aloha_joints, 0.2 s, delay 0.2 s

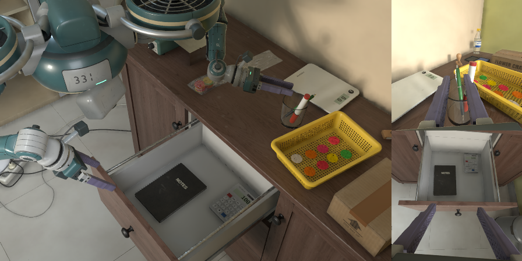R joints 69 34 -55 93 -84 90 -45, 357 -49 930, -7 53 -85, 98 17 3, 80. L joints 85 106 -124 125 -22 -76 -54, 279 562 929, 58 80 -15, 81 -58 8, 26. Torso joints 483. Camera 1005 -91 1757, -61 28 -74, 42 91 0
[1.479, 1.858, -2.173, 2.177, -0.391, -1.322, -0.938, 0.32, 1.212, 0.588, -0.960, 1.631, -1.473, 1.567, -0.784, 1.00, 0.483]

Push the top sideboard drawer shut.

[1.562, 1.602, -2.070, 2.346, 0.034, -1.601, -0.982, 0.32, 1.211, 0.589, -0.959, 1.632, -1.473, 1.566, -0.784, 1.00, 0.483]
